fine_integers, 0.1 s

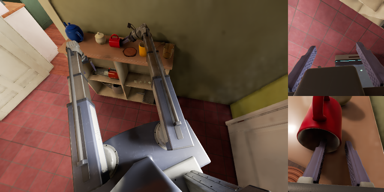R 897 -150 943, 44 72 -53, 85 -52 0, 36. L 774 199 832, 0 0 -100, 3 -100 0, 80. Camera 22 -24 1514, 45 -17 -88, -36 -93 0
89688,-14978,94273,-20924,-11750,-11527,3569,77436,19904,83181,-31395,-544,56,8000

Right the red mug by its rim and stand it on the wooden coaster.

91003,-13313,94263,-20911,-11736,-11556,3569,77439,19903,83188,-31396,-544,54,8000
